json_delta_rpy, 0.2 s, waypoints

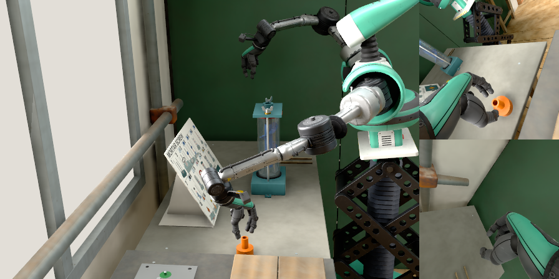R 519 -201 400, 1 0 -100, 68 -73 0, 16, tips 15 25 125, 15 69 125, 6 44 74, -10 40 66, -21 39 59. L 413 542 77, 0 0 -100, 50 86 -1, 36, tips 15 -21 124, 24 -72 126, 6 -73 125, -10 -40 66, -22 -40 59. Base. Camera 166 1783 795, 25 -91 -32, -97 -25 -5

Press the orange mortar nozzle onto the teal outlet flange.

{"right": {"position": {"x": -0.4, "y": -0.2, "z": 0.1}, "thumb": {"thumb_x": 0.3, "thumb_y": -0.2, "thumb_z": 0.0}, "index": {"index_x": -0.1, "index_y": -0.3, "index_z": 0.0}, "middle": {"middle_x": -0.1, "middle_y": 0.0, "middle_z": -0.8}, "ring": {"ring_x": -0.1, "ring_y": 0.0, "ring_z": -0.4}, "little": {"little_x": 0.3, "little_y": 0.0, "little_z": 0.2}}, "left": {"position": {"x": 1.3, "y": 0.3, "z": -3.6}, "rotation": {"roll": 0.5, "pitch": -0.1, "yaw": -0.2}, "thumb": {"thumb_x": 0.0, "thumb_y": -0.5, "thumb_z": -0.3}, "index": {"index_x": 0.0, "index_y": 0.1, "index_z": 0.0}, "middle": {"middle_x": 0.0, "middle_y": 0.5, "middle_z": 0.2}, "ring": {"ring_x": 0.0, "ring_y": 0.1, "ring_z": 0.0}, "little": {"little_x": 0.3, "little_y": -0.1, "little_z": -1.3}}, "base": {"forward": 0.3, "left": -0.2, "turn_left": 0.0}}
